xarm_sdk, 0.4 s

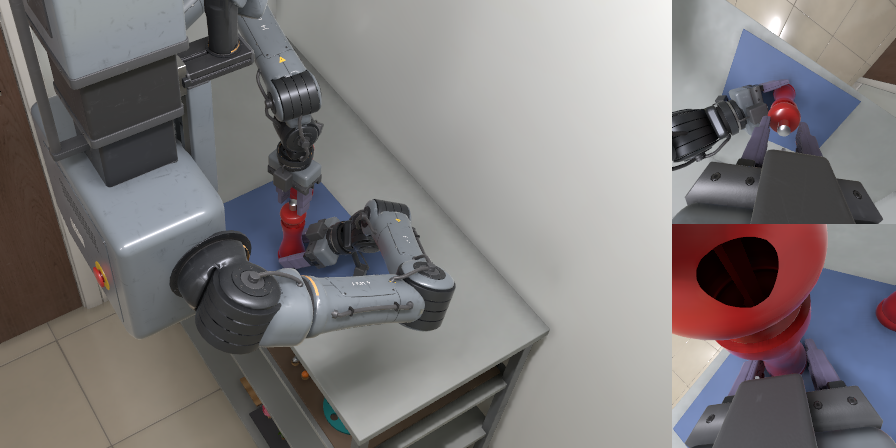R 345 97 30, -49 59 -64, 77 64 1, 58. L 344 96 194, 0 0 -100, -34 94 0, 39. Base. Camera -275 -870 1566, 38 50 -78, 84 -54 6
right.set_servo_cartesian([344.6, 96.8, 29.9, 179.5, -50.1, 130.3])
right.set_gripper_position(529)
left.set_servo_cartesian([344.2, 96.5, 193.7, 180.0, 0.0, -160.1])
left.set_gripper_position(349)
base.move(0.0, 0.0, 0.0)

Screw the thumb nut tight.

right.set_servo_cartesian([344.7, 96.8, 29.9, 179.6, -50.1, 130.2])
right.set_gripper_position(385)
left.set_servo_cartesian([344.3, 97.0, 186.7, 180.0, 0.0, -160.0])
left.set_gripper_position(77)
